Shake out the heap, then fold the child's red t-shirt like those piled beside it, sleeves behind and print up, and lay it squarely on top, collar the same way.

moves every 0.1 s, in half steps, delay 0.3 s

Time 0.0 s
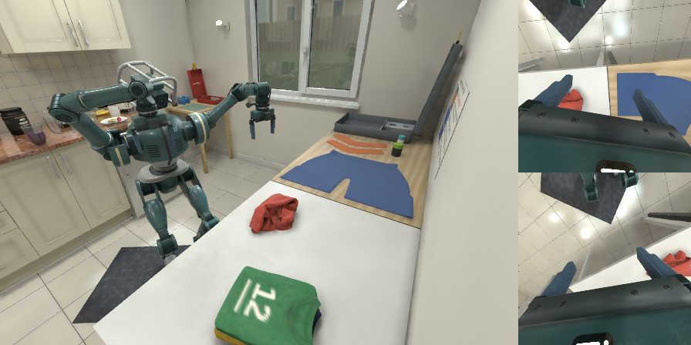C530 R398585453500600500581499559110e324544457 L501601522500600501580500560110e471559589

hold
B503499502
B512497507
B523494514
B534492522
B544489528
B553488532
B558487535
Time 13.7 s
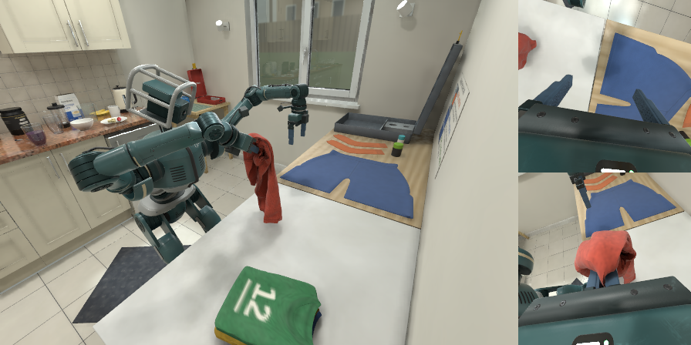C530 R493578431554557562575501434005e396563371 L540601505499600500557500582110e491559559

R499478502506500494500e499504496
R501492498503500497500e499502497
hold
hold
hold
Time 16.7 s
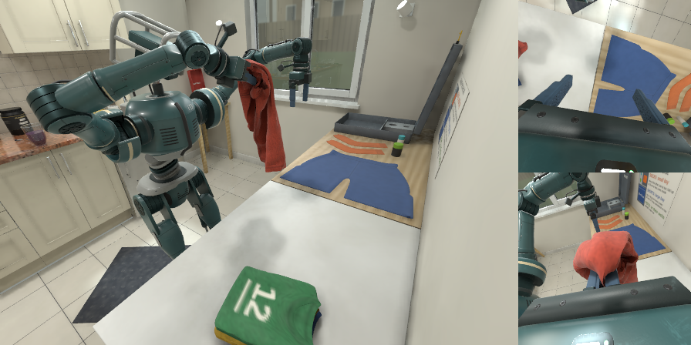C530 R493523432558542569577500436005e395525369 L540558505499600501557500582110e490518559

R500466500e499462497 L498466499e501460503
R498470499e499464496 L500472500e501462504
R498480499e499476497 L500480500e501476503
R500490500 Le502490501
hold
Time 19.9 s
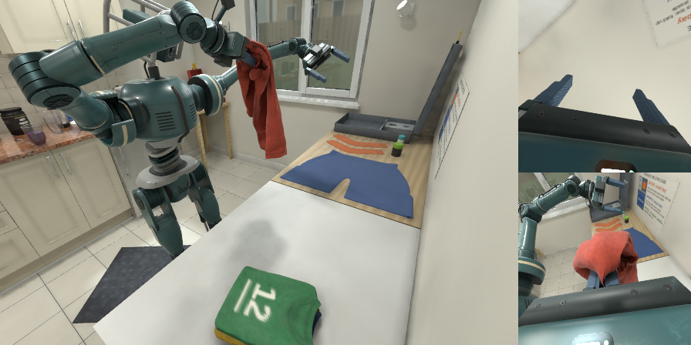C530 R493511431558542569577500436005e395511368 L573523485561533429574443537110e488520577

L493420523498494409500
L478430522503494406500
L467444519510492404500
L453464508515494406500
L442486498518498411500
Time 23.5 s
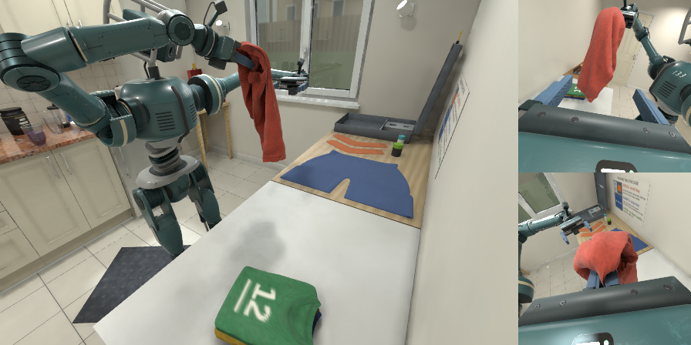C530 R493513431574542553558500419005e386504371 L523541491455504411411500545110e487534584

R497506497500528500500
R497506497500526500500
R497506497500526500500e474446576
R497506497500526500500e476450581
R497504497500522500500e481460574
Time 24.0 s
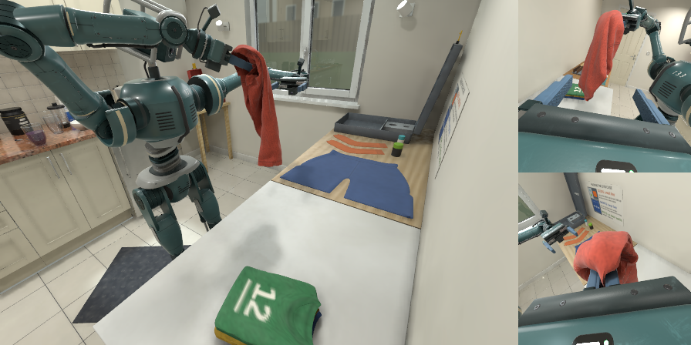C530 R492515431584542533537500407005e377490383 L523541491455504411411500545110e487534584

R497504497500516500500e488472557
R499502497500510500500
hold
hold
hold
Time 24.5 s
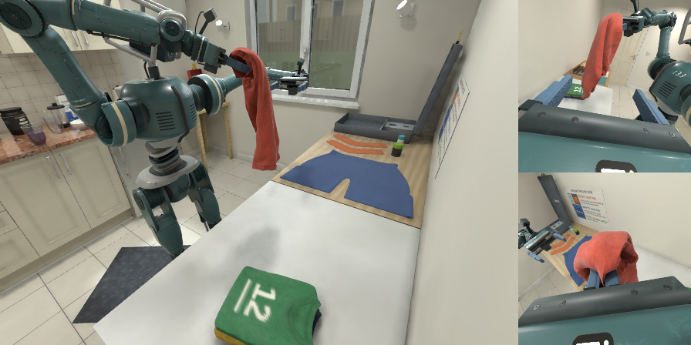C530 R491516430589542517519500402005e372478401 L523541491455504411411500545110e487534584

hold
hold
hold
hold
hold
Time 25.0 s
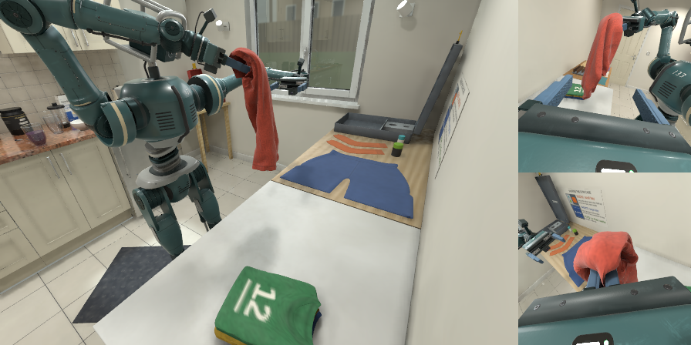C530 R491516430589542516518500402005e371478403 L523541491455504411411500545110e487534584

hold
hold
hold
hold
hold
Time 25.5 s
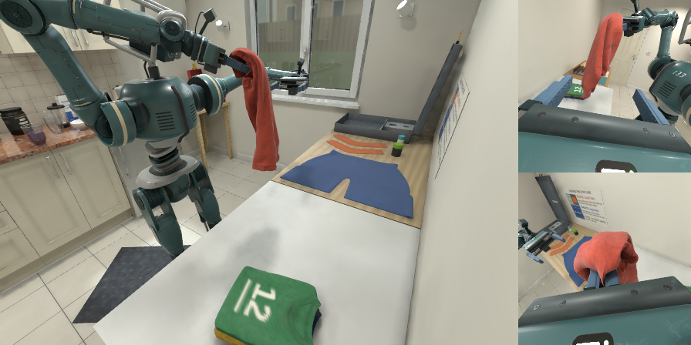C530 R491516430589542516518500402005e371478403 L523541491455504411411500545110e487534584

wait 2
L502502501501498503500
L504504501502498507500
L506508502506496514500e499512504
L508514502510494522500e498518506
L509518505510494528500e498518506
L513520504512492535500e501516503
L516526503514492542500e496520507
L516530503516492547500e498526506
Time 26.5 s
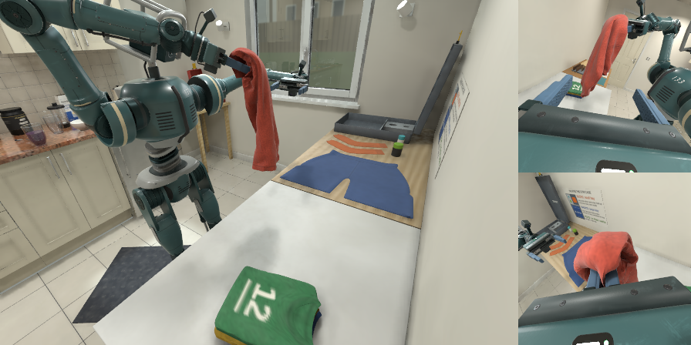C530 R491516430589542516518500402005e371478403 L524543491457503410410489542110e486537584

L516534503519490552500e498528506
L515538500519490559500e496528507
Re499502497 L514540496519492565500
L513546492520494569500
L512550489521494572500
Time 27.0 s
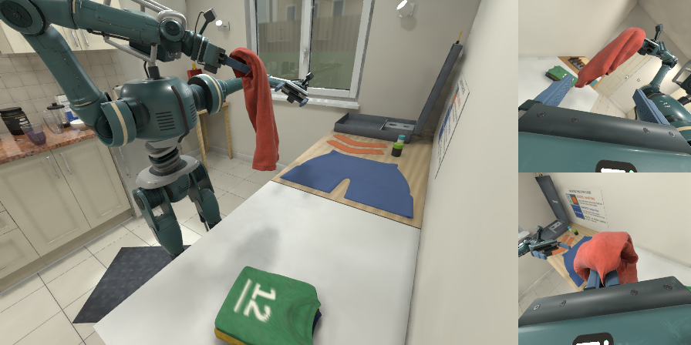C530 R492516430589542516518500402005e371478403 L528550492464499407421447531110e486543586

L511550487520496576500
L506550481519498578500e508540494
L504552476521500578500
L501550471522500581500
L497554470521502580500
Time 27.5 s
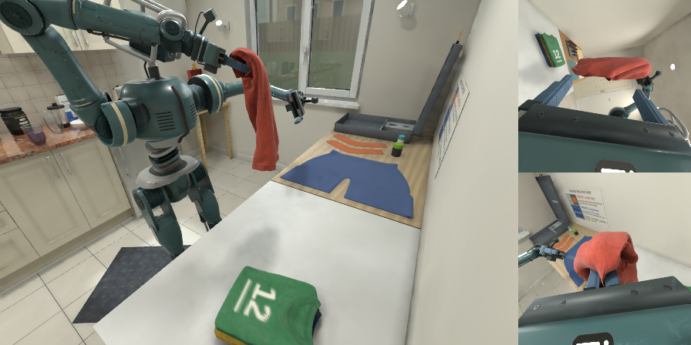C530 R491516430589542516518500402005e372478402 L531563490472495404471405514110e486552586

L494550467519504578500e511528485
L491548463520504576500
L489542463521506572500
L484544464520506567500
L484538464520506563500e512518483
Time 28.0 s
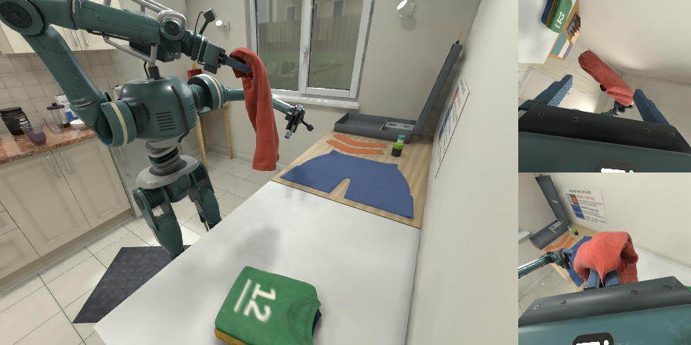C530 R491516430589542516518500402005e372478402 L531577482475493403543410496110e489562582

L482534463519506559500e514514481
L484530465517506552500e514510481
L483528469516506547500
L485524474514506540500
L485520476512504535500
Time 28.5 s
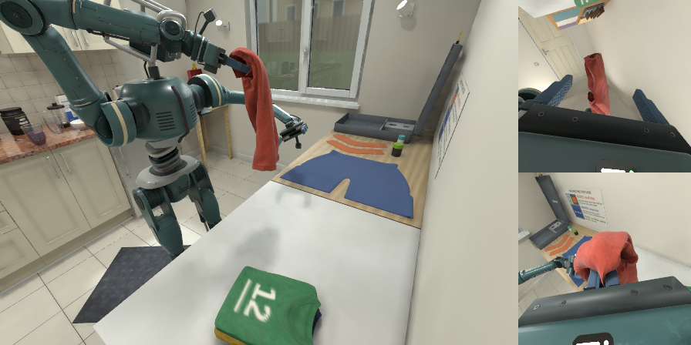C530 R491516430589542516518500402005e372478402 L527588472474494403587455480110e492568577

L487516481510504528500
L490512486508504521500
L495508490506502514500
L497504495504500508500
hold
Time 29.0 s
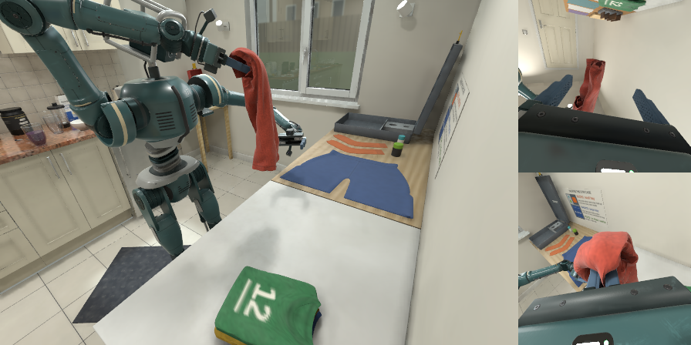C530 R491516430589542516518500402005e372478402 L523594465472496404596493472110e495571573

hold
L499500497500500500495
L494498487495502503500
L487496475488506505489
L480494458479508506500
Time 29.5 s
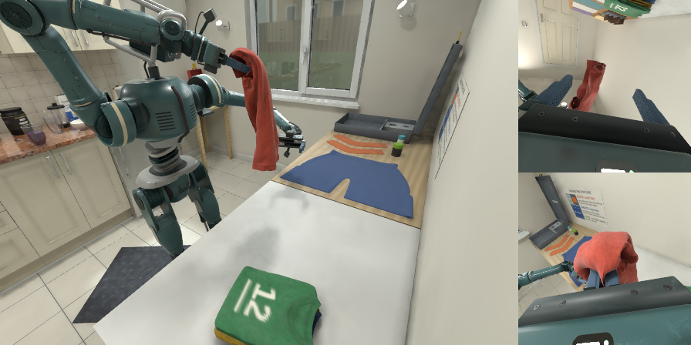C530 R491516430589542516518500402005e372478402 L522595463471496404596500471110e495572573

L475492448474510509487
L470490444474512510500
L472488445474510509493
L470486444479508508500
L470484444486506506500
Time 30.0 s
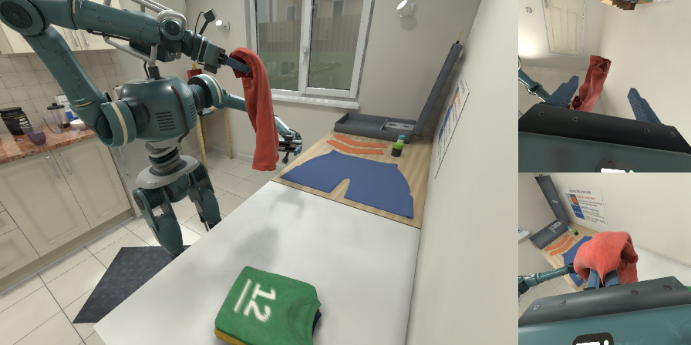C530 R491516430589542516518500402005e372478402 L518594455466482408594500465085e497580565

L471480447492504504500
L472478449497502503497
L477482459497502501500
L483488469e507500479
L492494485
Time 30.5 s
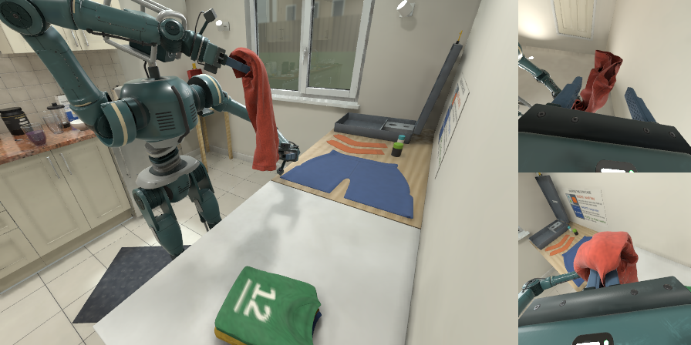C530 R492516430589542516518500402005e372478402 L510590439461464415591500459078e498591551

hold
hold
L500500500
hold
L500500500500500500497
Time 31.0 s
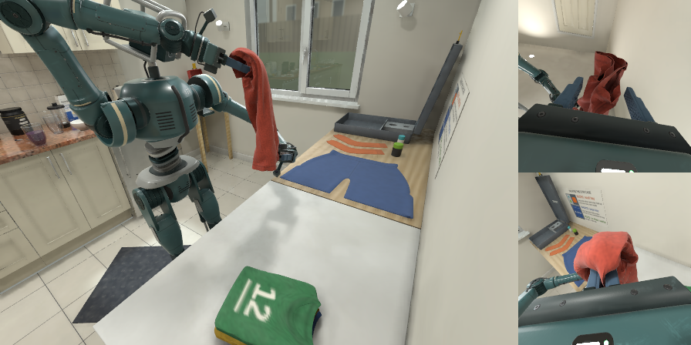C530 R491516430589542516518500402005e372478402 L506587432461463416591500458075e500591547

L501502504500506500500
L503502509500514500494
L505502510500518500500
L505502510500520500496
L503504509500520500500
L505502510499520502500
L504502508499514502500
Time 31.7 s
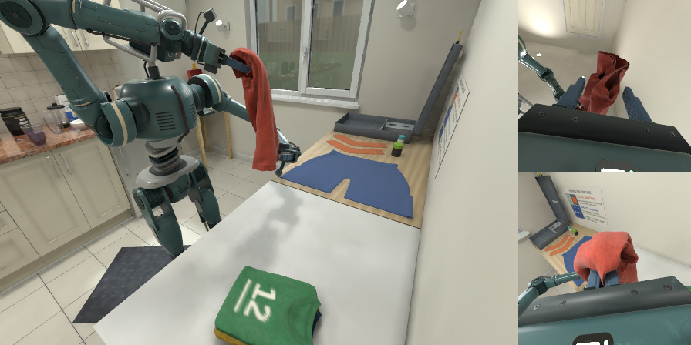C530 R491516430589542516518500402005e372478402 L506587434454463420587500450068e501590544

hold
hold
L499500502501500498484
hold
hold
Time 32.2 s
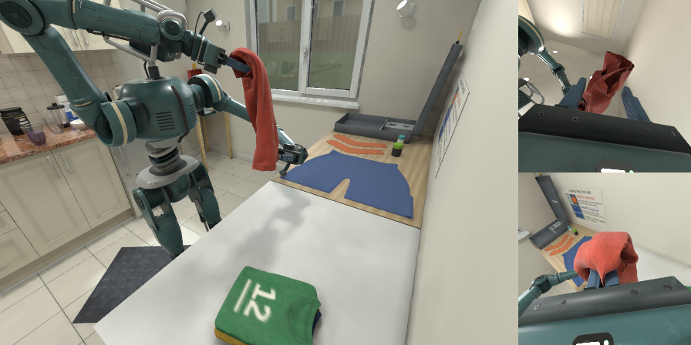C530 R492516430589542516518500402005e372478402 L507588436443462427579500439064e503589539

hold
L500500500500500500484
hold
hold
hold
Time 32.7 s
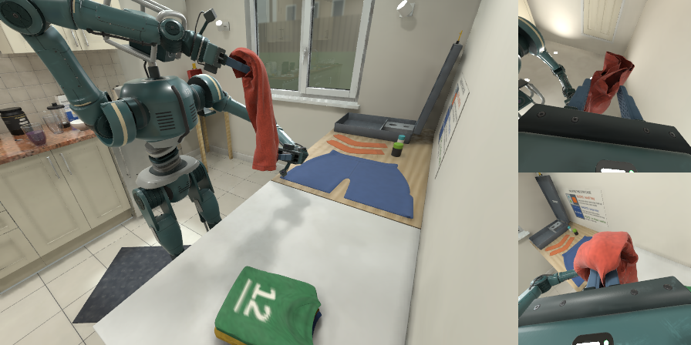C530 R491516430589542516518500402005e372478402 L507588436443463427579500438048e503589540

L500498500499500502490
L500498500499500502490
L500500500500500500492
hold
hold
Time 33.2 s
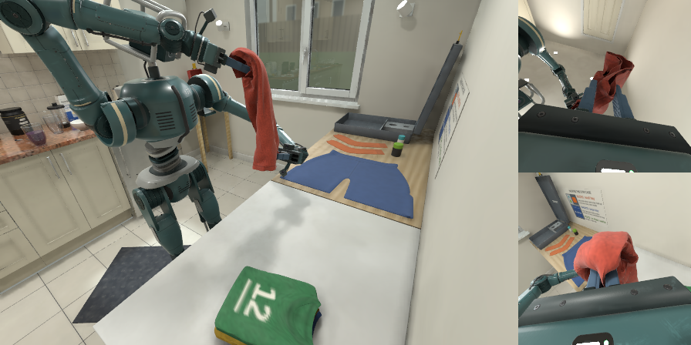C530 R491516430589542516518500402005e372478402 L507588436443463427579500438024e503589540

hold
L500500500500500500492
L500500500500500500492
hold
L500500500500500500495
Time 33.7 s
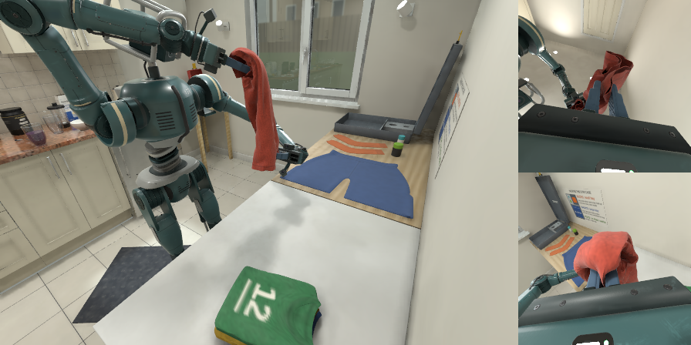C530 R491516430589542516518500402005e372478402 L507588436443463427579500438011e503589540

hold
hold
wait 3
R496502499500500500500 L500494500496500494500
R492506498500498500500e498510479 L501488503490500486500
R490510497499494502500e500520462 L503482505484500478500
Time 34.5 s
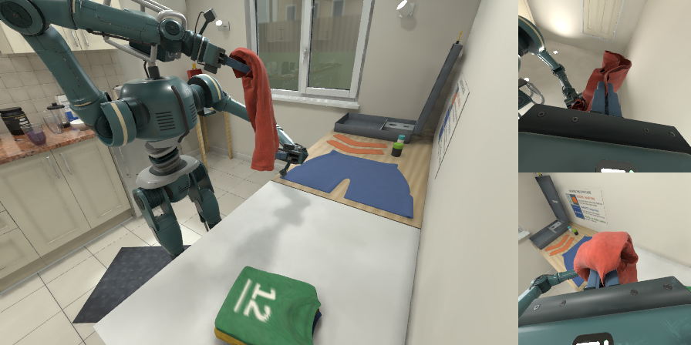C530 R491516430589542516518500402005e372478402 L507588436443462427579500438003e503589540

R489514494499492504500e499524456 L504478506481500473500
R489516496499490504500e500524454 L504474506480500471500
R487516496499490502500e500526454 L504472508478500470500
R487516496499492502500e499528456 L504474508478500472500
R487514496499492502500 L504476506479500472500
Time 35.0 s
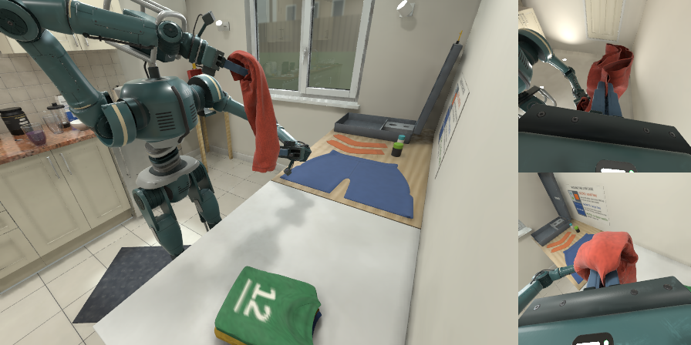C530 R490518429588543520522500402005e371481395 L508584437438464431578482439003e504588538

R489514496499492504500 L504476506480500471500
R489516496499490504500e503532459 L504474508478500470500
R487516496499490504500e503536457 L504476508478500470500
R487514496499492502500e501534463 L504476506480500471500
R487514496499492502500e499530470 L504476506479500472500
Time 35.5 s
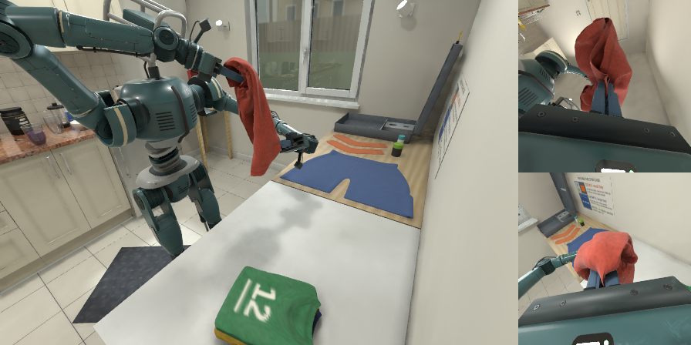C530 R486523428585546526530499405005e371489384 L509577439428470437568450446003e506584535

R487516496499490504500 L504476506479500472500
R489516496499490504500 L504476506480500471500
R489516496499492502500 L504472506478500470500
R488516498499492502500 L504472506478500470500
R489514496499492504500 L503470505480500471500
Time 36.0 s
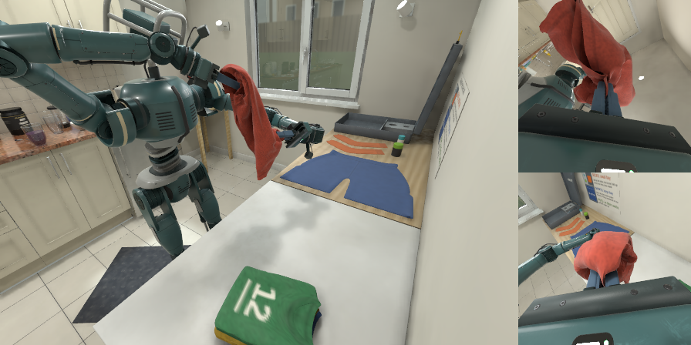C530 R483527427581549533538499408005e372497374 L511571440421479442550424459003e509580532

R491514495498492506500 L501466504480500471500
R491516495498494506500 L501466503479500472500
R491516495499494504500 L501466503479500472500
R490516497497494503500 L501466503478500470500
R491514495497494503500 L501464503478500470500
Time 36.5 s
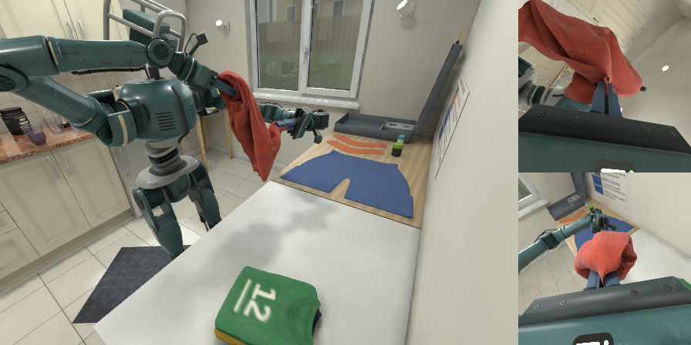C530 R480531426576552538545500411005e372503370 L511562442417492445526407475003e511575531

R491516495499494504500 L501464503479500472500
R491516495499494504500 L501466503479500472500
R491516495496492505500 L501466503480500471500
R491514495496492505500 L501464503478500470500
R491514495499494504500 L501464503478500470500
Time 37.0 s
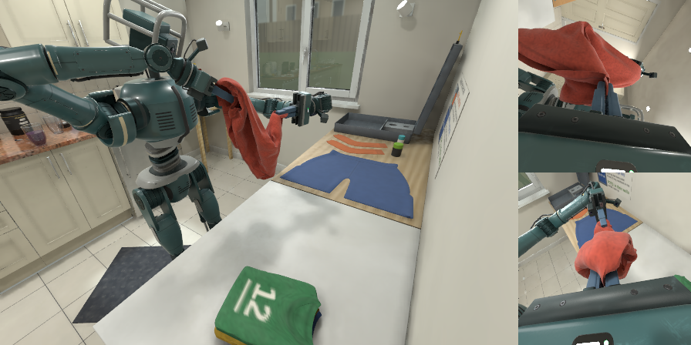C530 R477536425573555541549500413005e371507367 L512553442416504446499400495003e513569529

R491516495499494504500 L501466503480500471500
R490516497497494503500 L504464501480500471500
R493516496497494503500 L502464501479500472500
R495516496499494504500 L500466500479500472500
R497514497499494504500 L498466499478500470500
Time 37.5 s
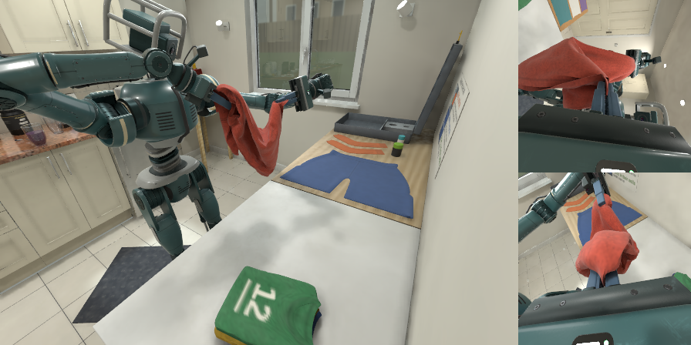C530 R475540423568559544555500416005e371511365 L512543443419517444471405514003e514563528

R497514497497494503500 L496466499478502470500
R497516495497494503500 L494466498480502471500
R499516496497494503500 L492468498482502471500
R499516496497492503500 L494466498480502471500
R499516497497492503500 L494468498479504472500e501474503
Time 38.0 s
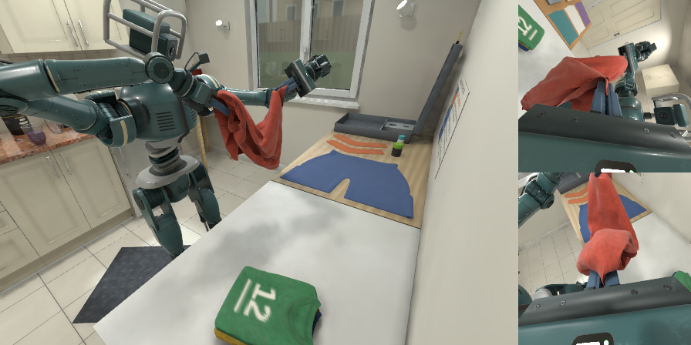C530 R473545422563563546559499420005e372514363 L512533443425528440444424533003e515556527

R499514497499494504500e506502500 L492468498479504472500e502476501
R499514497497494503500 L494466498478502470500
R499514496497494503500 L494466498478502470500
R499518496497494503500 L495466496480502471500
R501516496497494503500 L493466496480502471500
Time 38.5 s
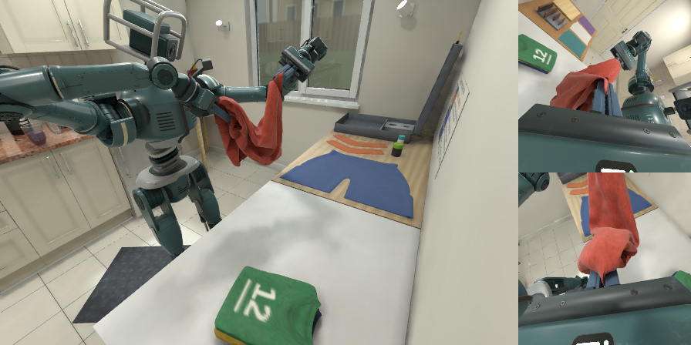C530 R473549421558566548564500423005e374515362 L511525442432536436429446546003e515551527

R499516497497494503500 L492464498480502471500
R499514497497494503500 L494466498480502471500
R499514496499494504500 L495468496479504472500
R501512498499494504500 L497472497484502478500
R501510498 L497480497488502484500
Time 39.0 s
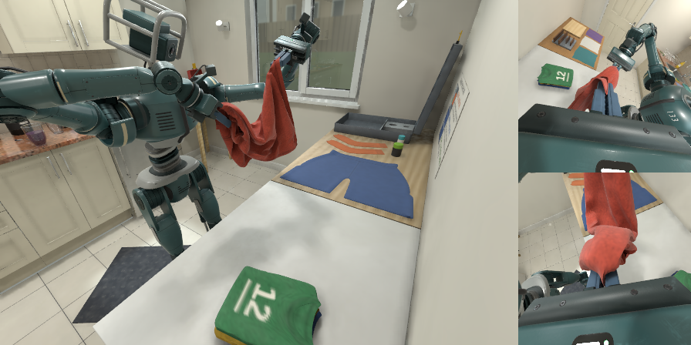C530 R473553420554569549568499427005e376517362 L509515441442541430419478554003e515546526

R498504499498498499500 L498490499
L500496500497500497500
hold
hold
hold
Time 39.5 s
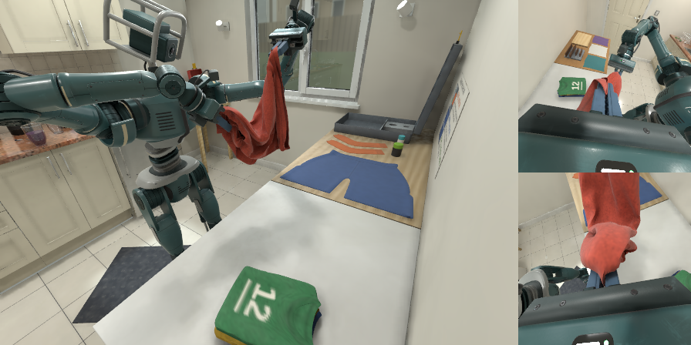C530 R473556419550571550571500429005e377518361 L508509441448542426418500558003e515543525

hold
R500500500
hold
hold
hold
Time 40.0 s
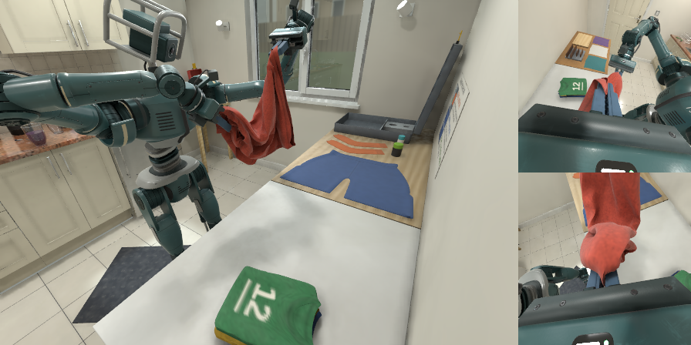C530 R473556419551571550571499429005e377518361 L508509441448542426418501557003e515543526

hold
hold
hold
hold
hold
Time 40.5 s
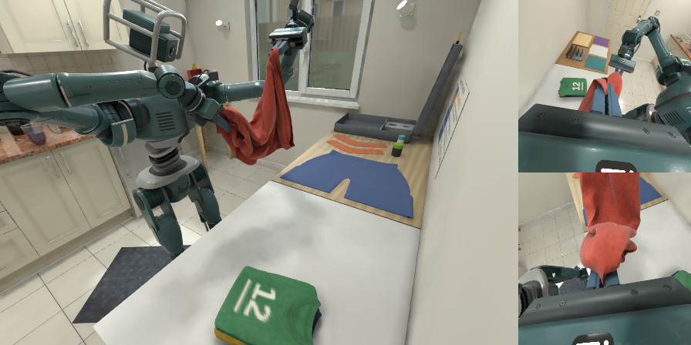C530 R473556419551571550571499429005e377518361 L508509441448542426418500557003e515543526

hold
hold
hold
hold
hold
